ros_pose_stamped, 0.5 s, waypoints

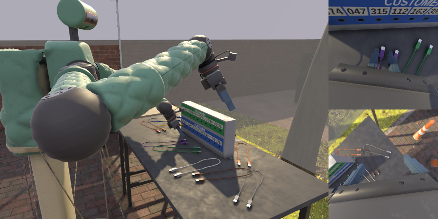R 571 -502 402, 47 -17 -87, -35 -94 0, 110. L 627 66 54, 50 -8 -86, -16 -99 0, 24. Base. Camera 151 -1140 590, 28 92 -28, 96 -29 -2
right_pose: {position: {x: 0.5711, y: -0.5024, z: 0.4018}, orientation: {x: 0.950, y: -0.174, z: 0.254, w: 0.045}}
right_gripper: {position: 0.1100}
left_pose: {position: {x: 0.6272, y: 0.0659, z: 0.0537}, orientation: {x: 0.961, y: -0.075, z: 0.264, w: 0.022}}
left_gripper: {position: 0.0240}
base: {forward: 0.0000, left: 0.0000, turn_left: 0.000}

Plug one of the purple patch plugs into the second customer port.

right_pose: {position: {x: 0.5708, y: -0.5026, z: 0.4019}, orientation: {x: 0.950, y: -0.174, z: 0.254, w: 0.045}}
left_pose: {position: {x: 0.6256, y: 0.0663, z: 0.0162}, orientation: {x: 0.961, y: -0.075, z: 0.264, w: 0.021}}
base: {forward: -0.0001, left: 0.0001, turn_left: 0.000}
